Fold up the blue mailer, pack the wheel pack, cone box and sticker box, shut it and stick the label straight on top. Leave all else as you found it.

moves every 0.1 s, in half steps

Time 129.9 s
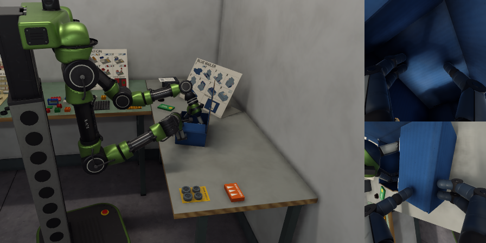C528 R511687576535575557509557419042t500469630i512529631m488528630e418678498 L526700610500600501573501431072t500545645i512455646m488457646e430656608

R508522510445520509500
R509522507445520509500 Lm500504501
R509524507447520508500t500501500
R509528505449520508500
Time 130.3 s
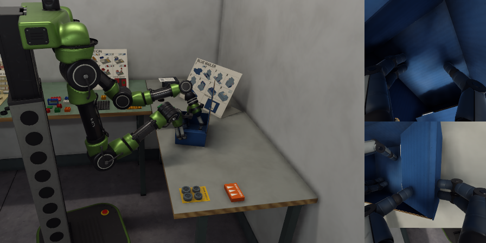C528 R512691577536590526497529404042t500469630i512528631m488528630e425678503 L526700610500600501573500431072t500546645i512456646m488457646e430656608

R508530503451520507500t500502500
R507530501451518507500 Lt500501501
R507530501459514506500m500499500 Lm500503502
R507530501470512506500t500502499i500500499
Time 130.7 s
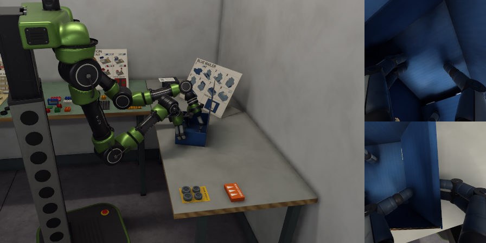C528 R513696576534594494485499401041t500470630i512528631m488528630e431676510 L526700610500600500573500431072t500545646i512456646m488457646e430656608

R504530500476510505500 Li500505501
R504530500480508504500
R503522497486504502500
R501518491 Lm500503501
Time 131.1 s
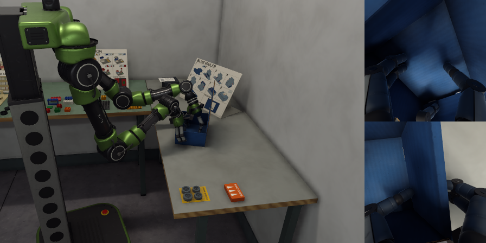C528 R513700576532593482481488403039t500472629i512528630m488528630e433675513 L526700610500600501573501431071t500545646i512457647m488457647e430656608

R501512487t500500501 Li500503500
R500510485i500500501
R500508485
R501508487i500496500m500496500
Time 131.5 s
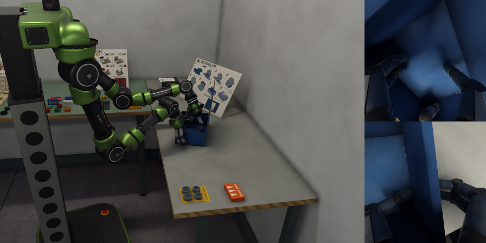C528 R512701573532593482481488403040t500471630i512528631m488528630e432676512 L526700610500600501573500431071t500545646i512457646m488456646e430656608

Ri500495500m500495500 Lm500502501
R502506495i500495500
Ri500495500m500495500 Li500502501
Ri500495500m500495500
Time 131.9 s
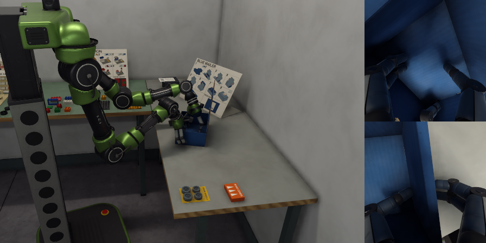C528 R512701572532593482481488403035t500471630i512523631m488523630e431676511 L526700610500600500573500431071t500545646i512457646m488457646e430656608

Ri500495500m500495500 Lt500501500
Rt500501500i500495500m500495500
Ri500495500m500495500
Ri500495500m500495500
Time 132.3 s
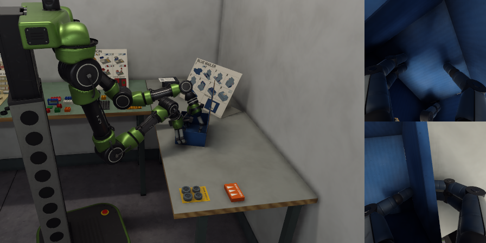C528 R512701572532593482481488403029t500470630i512516631m488516630e431676511 L526700610500600501573501431071t500545645i512457647m488456646e430656607

Rt500501500i500495500m500495500 Li500501500
Ri500495500m500495500 Li500501501
Ri500495500m500501500
Rt500504499i500498499m500498499 Lm500501501
Rt500511495i500495496m500494496
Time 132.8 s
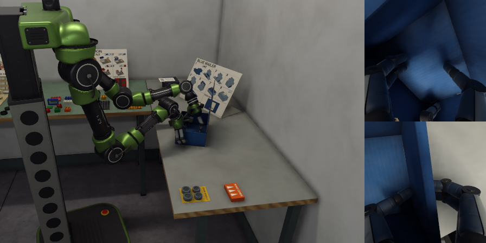C528 R512701572532593482481488403026t500470630i512513631m488513630e431676511 L526700610500600501573501431071t500545645i512456647m488456646e430656607

Rt500517491i500491493m500489494 Lt500502501
Rt500517491i500490493
Rt500515493i500489494m500490495
R501498502t500513495m500490496
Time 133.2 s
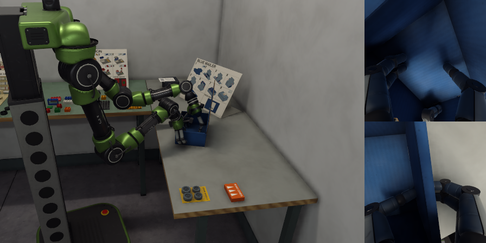C528 R513702571532593482481487403014t500478626i512510628m488510628e431676511 L526700610500600501573501431071t500544645i512456647m488456646e430656607

R501496504i500490496m500490496
R502494506t500510496i500490496m500490496 Li500501500
R502492506t500509497i500489496m500489496 Lt500503501
R503490507i500489495m500489495
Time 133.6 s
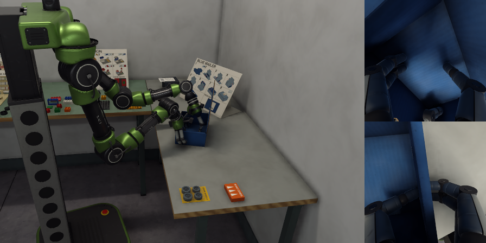C528 R512701571531593482481487403008t500483626i512507629m488507629e431676511 L526700610500600501573501431071t500544645i512456646m488455646e430656607

R503490507t500508497i500488495m500488495
R504490509t500509497i500488494m500488494 Lt500504501
R504488509i500488493m500487493 Li500502501m500503502
Ri500487492m500487492
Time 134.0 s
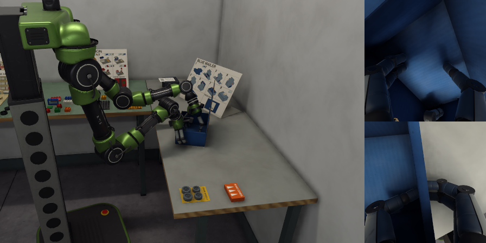C528 R512701571531593481481487403004t500485627i512506630m488506630e431676511 L526700610500600501573500431071t500544646i512456646m488456646e430656608

Rt500508496m500486492 Lt500504501
Lt500504501
Ri500487491
Rm500487491
hold
Lt500505500
Lm500503501
R504496511
R504502511 Li500501500
R504506509t500508497m500486490
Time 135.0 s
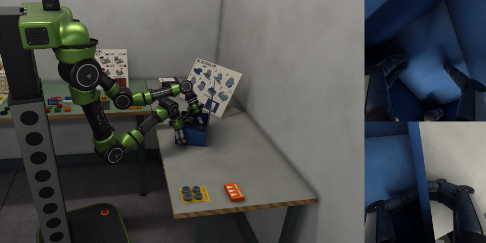C528 R512701571531593482481487403003t500485627i512505630m488505630e431676511 L526700610500600501573501431071t500545645i512457647m488456647e430656608

R504512509 Lm500502501
R504516509
R504522509 Li500500501
R502526510t500510493i500489493m500488493
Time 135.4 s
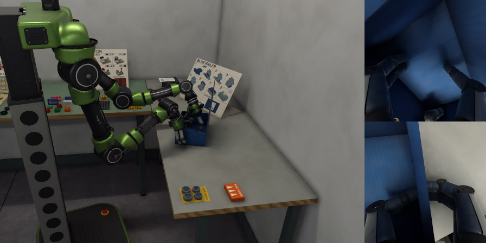C528 R512701571532593482481488403003t500485627i512505629m488506629e431676510 L526700610500600501573501431071t500545645i512457647m488457646e430656608

R502530510 Li500499500
R502532510 L496540500m500501501
R501532508
R501532508t500508497i500487495
